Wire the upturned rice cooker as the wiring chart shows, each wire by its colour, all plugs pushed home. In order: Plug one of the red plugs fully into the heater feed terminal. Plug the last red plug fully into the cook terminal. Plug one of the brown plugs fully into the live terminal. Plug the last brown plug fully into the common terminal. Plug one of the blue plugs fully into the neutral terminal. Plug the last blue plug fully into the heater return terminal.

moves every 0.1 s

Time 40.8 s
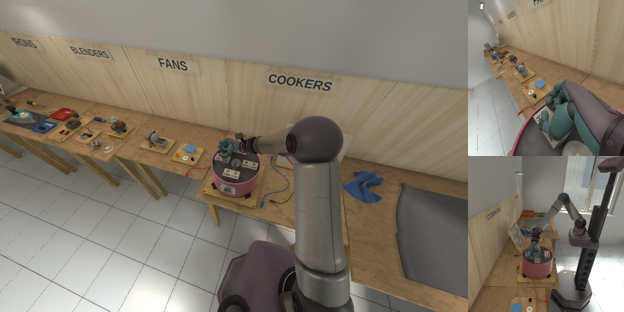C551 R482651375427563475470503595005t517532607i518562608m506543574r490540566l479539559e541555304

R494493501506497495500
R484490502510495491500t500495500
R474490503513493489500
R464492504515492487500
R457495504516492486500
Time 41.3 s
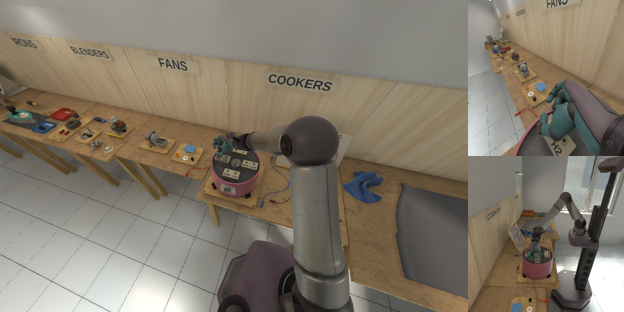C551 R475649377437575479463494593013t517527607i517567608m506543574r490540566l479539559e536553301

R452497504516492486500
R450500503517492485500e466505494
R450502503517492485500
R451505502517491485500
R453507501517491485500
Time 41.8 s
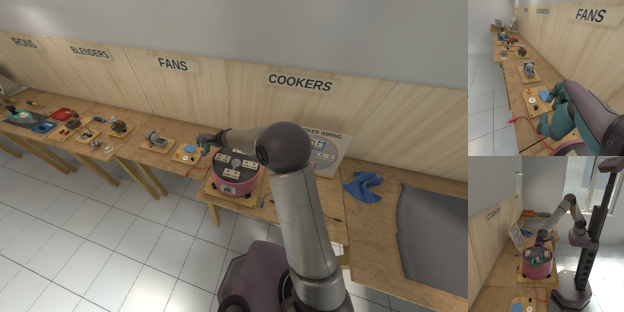C551 R456650379456589492450483585013t517527607i517567608m506543574r490540566l479539559e524555299

R456509500517491485500
R459511499518491485500
R461513498518491485500
R464514497518491485500
R467516497518491485500
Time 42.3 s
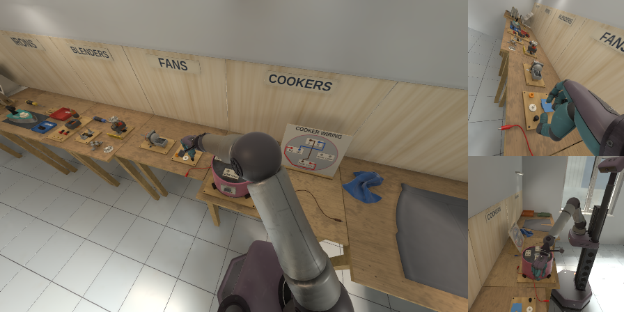C551 R440655380476596511435476572013t517527607i517567608m506543574r490540566l479539559e512560297

R472518496518491485500
R475521495517491485500
R480523494517492485500e497520515
R483524493517491485500e502522519
R488525494518491485500e505523521
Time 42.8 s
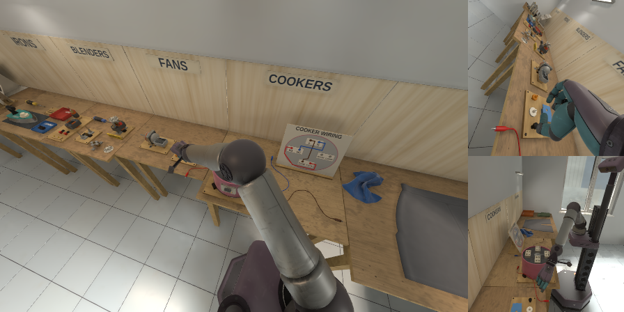C551 R430664379495594533421476557013t517527607i517567608m506543574r490540566l479539559e507567301

R492526493518491485500e499523516
R495527492518491485500e494522511
R498529491517491485500e491522508
R502530490517491485500e489522506
R506532490517491485500e487522504
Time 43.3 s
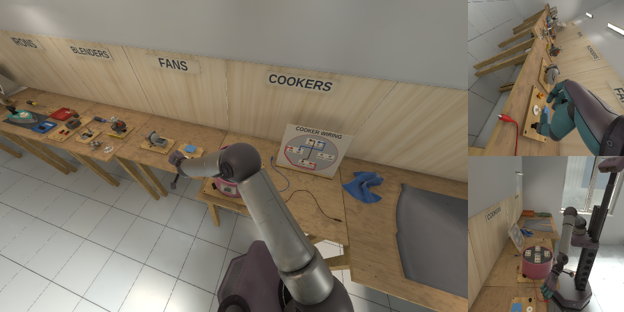C551 R428676378509583555410483540013t517527607i517567608m506543574r490540566l479539559e506576306

R509532490517491485500e487521503
R510531491516491486500
R509525493514493488500
R506519495511494491500
R503510496
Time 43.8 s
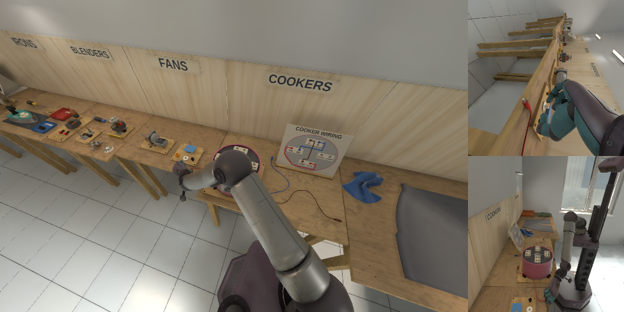C552 R429689374515567573404493526013t517527607i517567608m506543574r490540566l479539559e499585306

R502505497503498497500
hold
R501500499
hold
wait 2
R501503499
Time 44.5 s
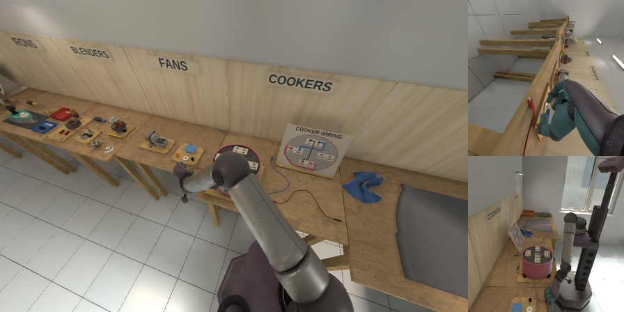C552 R430690374515565575403495524013t517527607i517567608m506543574r490540566l479539559e498586306

R501508499501501500500
R501513499
R501516499
R501515499
R501513499t500505500i501495500
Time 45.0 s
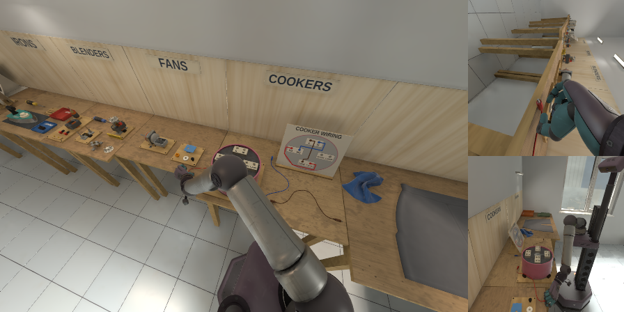C552 R430696374516564575403495525013t517527607i517567608m506543574r490540566l479539559e497590306

R501509498
R500505498i501495500
R500502499i500495500
Rt500501500i500495500
Rt500502500i500495500
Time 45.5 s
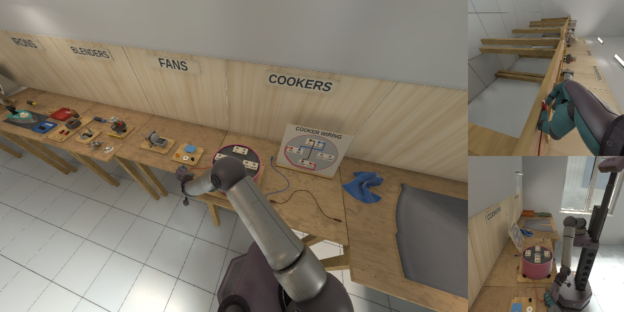C552 R430698374516564575403495525004t517532606i518559608m506543574r490540566l479539559e496592307

R501500499t500503500i500495500
Rt500504500i500495500
Rt501501499i501498499
Rt501506496i501494495m500500497r500501498l500500498
R501501499t502510493i502489492r500500497
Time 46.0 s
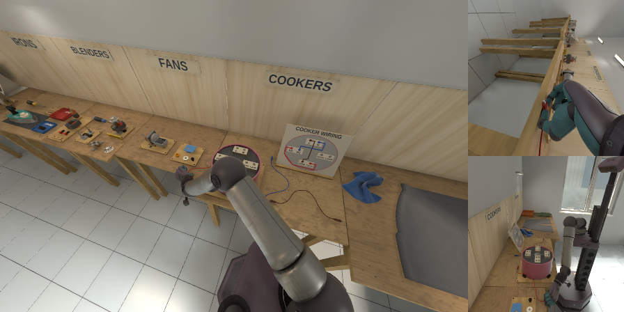C552 R430698374516564575403495525001t517534606i519556607m506543573r490540565l479539558e496593307

Rt501508496i501492495m500500497l501500497
Rt501504498i501495497m500500497r500500497
Rt501505498i501494497m500500497r500500497l501501497
Rt501507497i501492496m500500497
R500493499t502509495i502490494m500500497r500500497l500500498
R501482499t502510495i503489493m500500497l500500498
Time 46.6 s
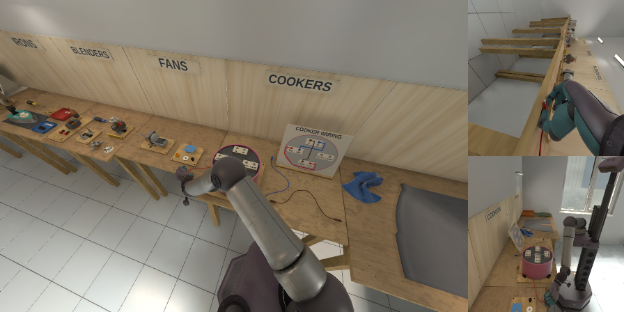C552 R430698374516564575403495525000t517535606i519556608m507543568r491540561l479540554e496592307

R501467499t501509495i502490494m500500497r499500497l500500498
R501455498t500505498i501494497m500500497l500501498
R503445498501500500500t500504498i501495497m500500497r500501498
R505436499503499499500m500501498l500501499e514454484
R509429500505498499500l500501499
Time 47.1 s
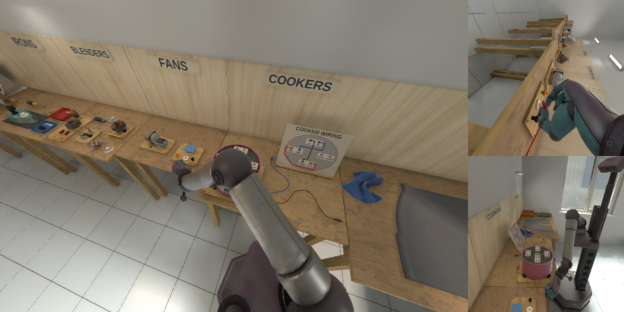C552 R431680374515563576403494524000t518535606i519556608m507544564r490541557l479541552e500578302

R514425501508498498500m500501499r499501499
R517424502510497498500
R519424503512496497500
R520425504514496497500r500502499
R521426504516495497500
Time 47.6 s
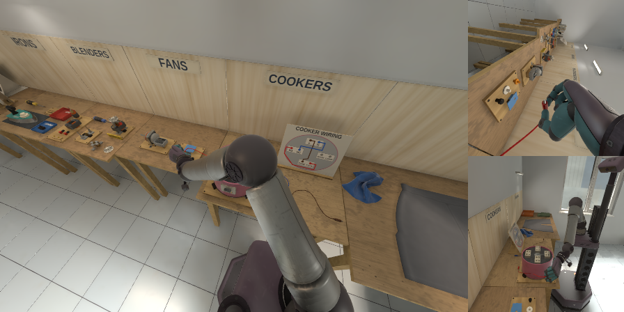C551 R439648377514551585402494520001t518535606i519556608m507545563r490542556l478541551e511557293

R523427503516496497500e528466477
R526427504516496497500
R530428504515497497500
R534430504514498498500
R541435503513499498500
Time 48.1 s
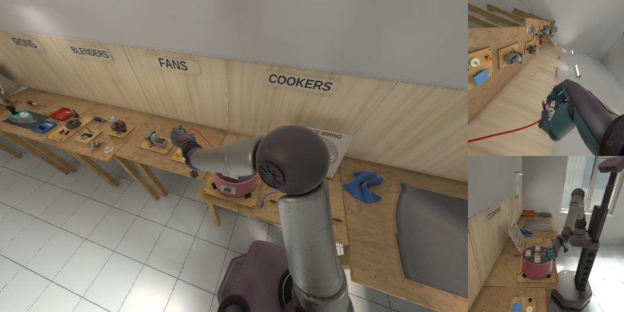C551 R450617379511531594401495513001t518535606i519556608m507545563r490543556l478541551e524542283

R548440503511501499500
R555447502510502499500
R561454501510503499500
R567463500510505498500
R572472499510506498500
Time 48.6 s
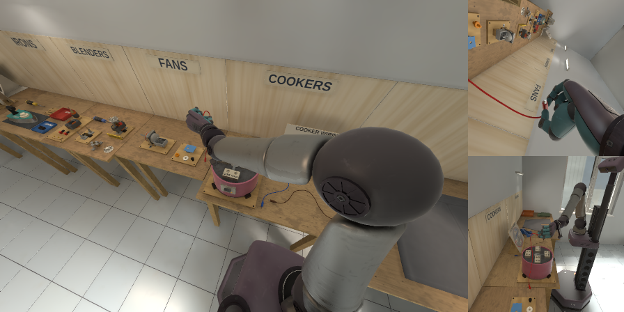C551 R472595381513516598401494515001t518535606i519556608m507545563r490543556l478541551e538533270

R575480498510507498500
R576486497509508498500
R577490495508509498500
R577493493507510498500
R577495490505510499500
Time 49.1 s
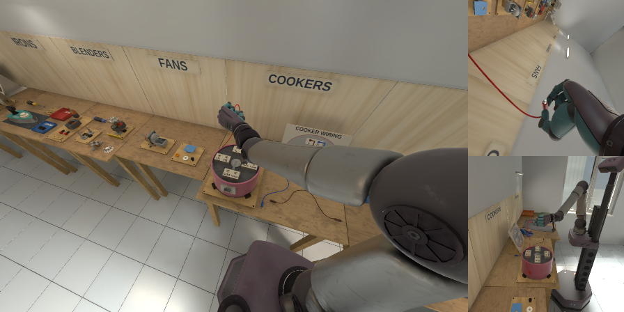C551 R504589380525503597403495525001t518535606i519556608m507545563r490543556l478541551e545529260

R577496488504510499500
R577497486502510499500
R577498484501510499500
R576500482501511500500
R575501480500512500500
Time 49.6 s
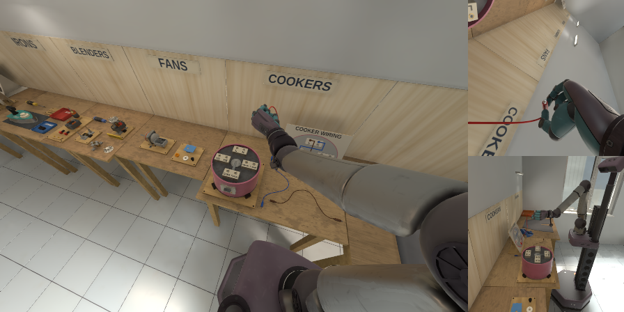C552 R534590374537500593407495537001t518535606i519556608m507545563r490543556l478541551e549530250

R574502478500514500500
R574503477499515500500
R574504476499516501500i501494496
R574504475499516501500
R573504475499517501500
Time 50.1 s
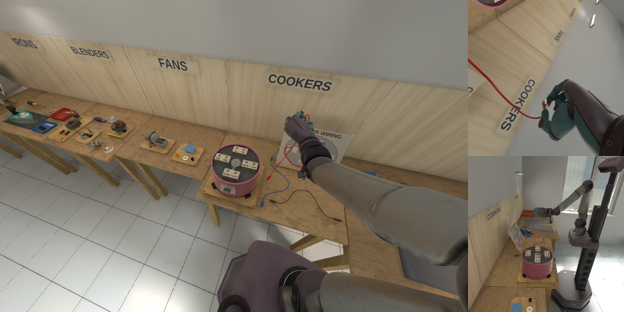C552 R565592365555501584417495555001t518535606i519556607m507545563r490543556l478541551e549529243

R573504475499518501500i501494497
R572504476498519502500t500503498
R571504476498520502500
R567503477498520502500t500504498i501494496
R561503479498518502500t500503498
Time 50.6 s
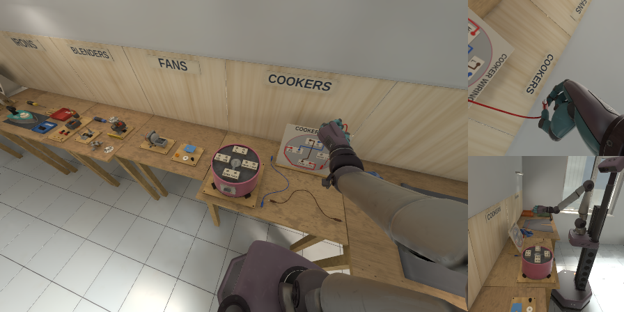C552 R596591356575504566435494575001t518535606i519556608m507545563r490543556l478541551e549527243

R552503482498516503500
R542503485498513503500t500504498
R531502489499510502500i501494497
R518500493
hold
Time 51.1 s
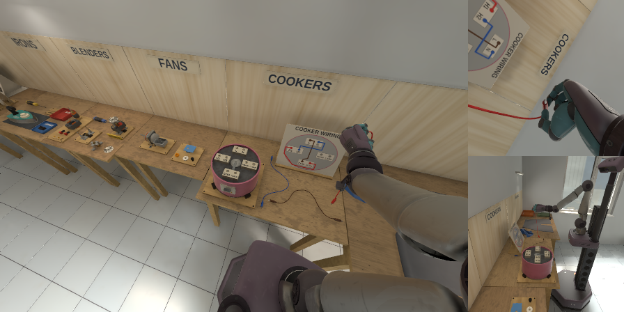C552 R613592350585508551449494586001t518535606i519556607m507545563r490543556l478541551e549527244

R503499498
hold
hold
hold
R500500499
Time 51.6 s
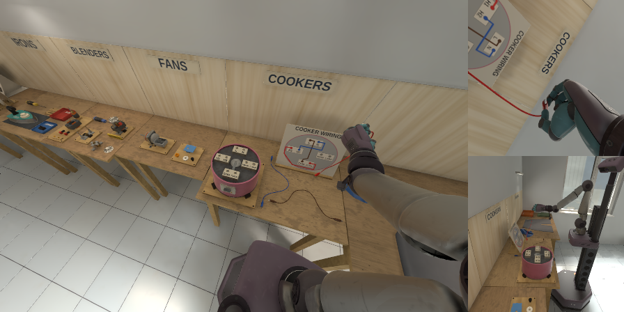C552 R614592350586508551450494586001t518535606i519556608m507545563r490543556l478541551e549527245

hold
hold
hold
hold
hold
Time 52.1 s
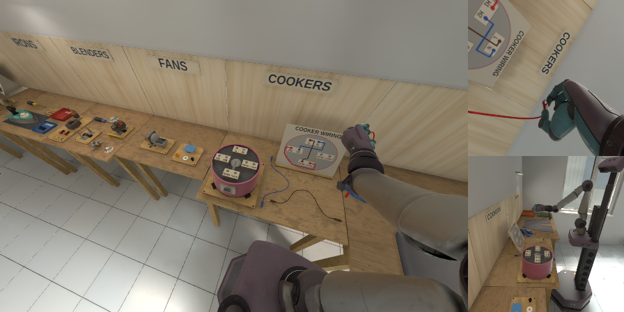C552 R614592350586508551450494586001t518535606i519556608m507545563r490543556l478541551e549527245

hold
hold
hold
hold
hold
